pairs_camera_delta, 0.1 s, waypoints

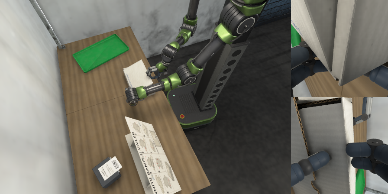R 25 -135 1245, -76 62 22, -49 -31 -81, 23, tips 0 -21 127, 12 16 122, -12 22 129. L -118 -26 1275, -26 -35 90, 25 87 42, 13, tips 0 16 129, 12 -14 131, -12 -14 130. Base. Camera 1114, -5 -52 -86

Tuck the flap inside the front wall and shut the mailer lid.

R: position x=+0 y=+5 z=+10 rotation rx=+2.7 ry=+7.6 rz=-4.7 grip=+17 thumb thumb_x=+0 thumb_y=-9 thumb_z=+3 index index_x=+0 index_y=+13 index_z=+9 middle middle_x=+0 middle_y=+6 middle_z=+2 | L: position x=+4 y=+0 z=+2 rotation rx=-0.1 ry=+0.0 rz=+0.6 grip=+1 thumb thumb_x=+0 thumb_y=-1 thumb_z=+0 index index_x=+0 index_y=-2 index_z=+0 middle middle_x=+0 middle_y=+0 middle_z=+0 | base forward=+0 left=-1 turn_left=+0.0
